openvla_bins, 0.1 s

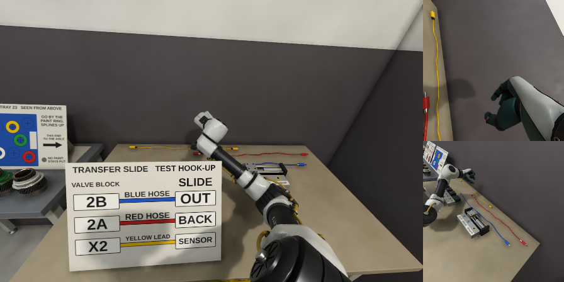R -34 -68 790, 16 19 97, -66 -72 24, 16, tips 15 25 124, 15 68 125, 6 44 74, -10 41 66, -21 39 60. Base. Head -50 30. Camera 560, 5 -84 -54

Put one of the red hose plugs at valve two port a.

128 133 133 121 125 135 43 128 128 128 128 128 128 128 128 128 128 128 128 128 128 128 128 128 128 128 128
